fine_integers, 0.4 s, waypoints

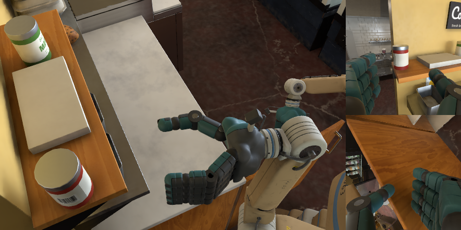R 310 -286 864, -15 68 -71, 4 -72 -69, 40, tips 0 -34 180, 43 32 183, 14 32 183, -14 32 183, -43 32 183. L 620 286 1597, 88 47 2, 47 -88 -1, 120, tips 0 74 180, 43 -72 184, 14 -72 184, -14 -72 184, -43 -72 184. Camera 496 554 2164, 23 -52 -82, -94 -35 -4
30980,-28585,86401,-23703,-1192,1606,3977,0,-3401,18026,4273,3156,18340,1424,3156,18340,-1424,3156,18340,-4273,3156,18341,61989,28635,159731,-19292,-4647,-19594,11997,0,7407,18027,4273,-7170,18361,1424,-7170,18361,-1424,-7170,18361,-4273,-7170,18361

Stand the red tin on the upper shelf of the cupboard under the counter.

32796,-29588,87058,-23836,-1492,1116,4445,0,-3714,18026,4273,3460,18341,1424,3460,18341,-1424,3460,18341,-4273,3460,18341,61916,28666,159754,-19294,-4643,-19598,11977,0,7492,18076,4273,-7161,18370,1424,-7161,18370,-1424,-7161,18370,-4273,-7161,18370
